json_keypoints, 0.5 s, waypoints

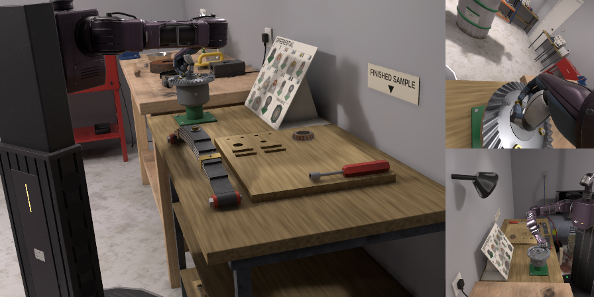R 516 -22 175, 0 0 -100, -9 100 0, 4, tips 14 27 91, 15 48 91, 5 38 53, -9 36 47, -18 35 43. Base. Camera -940 -1317 514, 75 59 -31, 60 -80 -7
{"arm": {"points": [516.5, -22.2, 295.2, 517.5, -34.3, 175.2, 515.5, -10.6, 175.2], "thumb": [14.4, 26.7, 90.8], "index": [15.3, 48.3, 91.5], "middle": [5.0, 37.8, 52.9], "ring": [-8.7, 36.0, 47.2], "little": [-18.5, 35.3, 42.7]}, "base": [0.0, 0.0, 0.000]}

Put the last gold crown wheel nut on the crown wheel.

{"arm": {"points": [505.8, -29.6, 286.1, 505.8, -35.6, 165.9, 504.0, -15.7, 166.5], "thumb": [15.6, 31.2, 88.8], "index": [16.2, 42.6, 88.6], "ring": [-9.0, 35.4, 47.1], "little": [-18.2, 35.3, 42.6]}, "base": [-0.1, -0.1, 0.000]}
